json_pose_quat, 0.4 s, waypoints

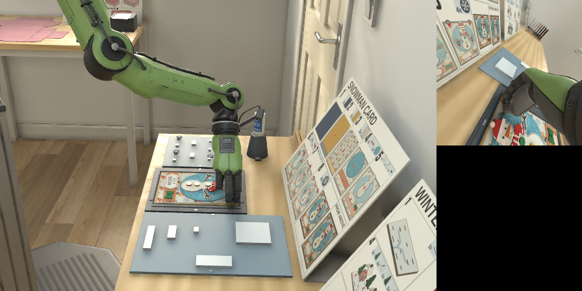R 324 -544 20, 1 0 -100, -55 -84 0, 9, tips 15 33 125, 25 58 126, 6 57 126, -10 42 57. Base. Camera -261 -1350 645, 50 74 -45, 83 -55 2
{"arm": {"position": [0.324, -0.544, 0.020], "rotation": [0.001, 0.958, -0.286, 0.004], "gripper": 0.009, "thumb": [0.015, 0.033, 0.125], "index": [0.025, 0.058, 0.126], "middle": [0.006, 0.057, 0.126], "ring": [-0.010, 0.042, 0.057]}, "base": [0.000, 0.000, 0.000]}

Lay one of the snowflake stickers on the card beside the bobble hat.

{"arm": {"position": [0.325, -0.544, 0.019], "rotation": [0.000, 0.958, -0.286, 0.002], "gripper": 0.017, "thumb": [0.015, 0.029, 0.125], "index": [0.025, 0.064, 0.127], "middle": [0.006, 0.062, 0.126]}}
